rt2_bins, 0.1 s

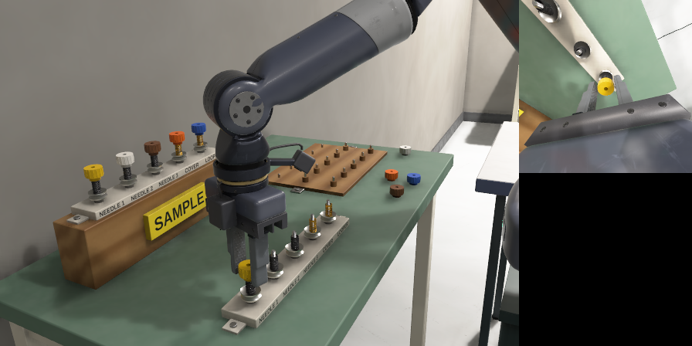R 446 452 63, 0 0 -100, -94 35 0, 33. Base. Camera 123 930 410, 50 -80 -35, -86 -51 -5

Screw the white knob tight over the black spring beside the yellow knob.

0 128 128 134 128 128 128 162 128 128 128
